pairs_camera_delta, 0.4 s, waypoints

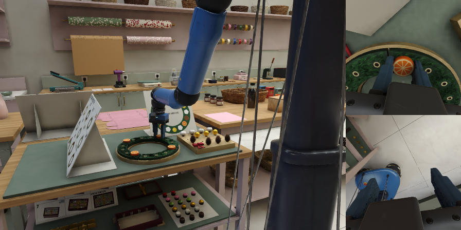R 714 -71 1322, 1 97 24, 100 -3 8, 94. L -73 110 1283, 1 97 25, 90 10 -43, 35. Base. Camera 466, -1 -97 -24

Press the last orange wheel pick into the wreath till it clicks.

R: position x=-1 y=-1 z=+1 rotation rx=-0.1 ry=+0.0 rz=+0.0 | L: position x=+0 y=-6 z=-1 rotation rx=-0.3 ry=+0.1 rz=-0.2 grip=-35 | base forward=+0 left=+0 turn_left=+0.1
